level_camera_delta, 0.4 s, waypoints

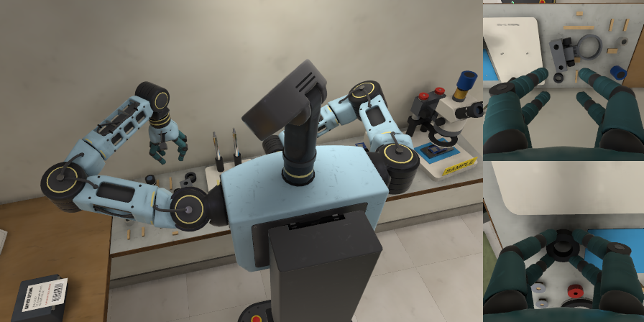R 44 999 767, 0 100 0, -19 0 98, 17, tips 19 -15 129, 19 18 130, -19 14 129, -19 -20 130. L -275 755 743, 0 100 0, -98 0 -17, 37, tips 19 27 131, 19 -27 131, -19 -27 131, -19 27 131. Base. Camera 1875, -6 73 68, 100 8 0

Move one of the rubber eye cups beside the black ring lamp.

R518460522500479500485t500506498i500483493m500490496r500518493 L500500500500500500499i500500500m500501500r500500500
